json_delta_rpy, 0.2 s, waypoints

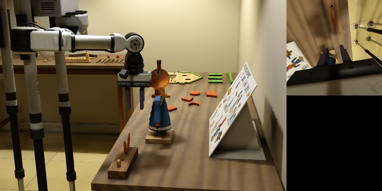R 552 -262 177, 0 1 -100, -100 -1 0, 36. Base. Camera 845 -1643 594, -18 95 -26, 98 18 -2

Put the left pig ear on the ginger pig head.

{"arm": {"position": {"x": -13.7, "y": -31.2, "z": -48.0}, "rotation": {"roll": -0.7, "pitch": 0.2, "yaw": 0.0}}}
